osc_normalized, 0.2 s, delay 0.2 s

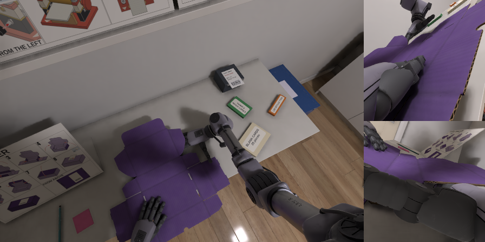R 417 -165 785, -11 34 -93, 27 91 31, 96, tips 121 0 40, 30 142 99, 5 153 102, -20 144 98, -44 121 87. L 195 118 774, 22 -22 -95, -67 67 -31, 32, tips 55 -104 74, 31 -145 94, 5 -157 97, -20 -147 95, -45 -123 84. Base. Camera 215 -25 1662, 38 -18 -91, -42 -91 0

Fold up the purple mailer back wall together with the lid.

[-0.024, -0.001, 0.152, -0.039, -0.050, 0.027, -1.00, 0.000, 0.000, 0.000, 0.000, 0.000, 0.000, 0.000, 0.000, 0.000, 0.000, 0.000, 0.000, 0.000, 0.000, 0.000, -0.005, 0.000, -0.002, 0.000, 0.000, 0.000, 0.63, 0.000, 0.000, 0.000, -0.006, 0.001, -0.001, 0.000, 0.006, 0.014, -0.005, 0.009, 0.006, 0.000, 0.000, 0.000, 0.000, 0.000, 0.000]
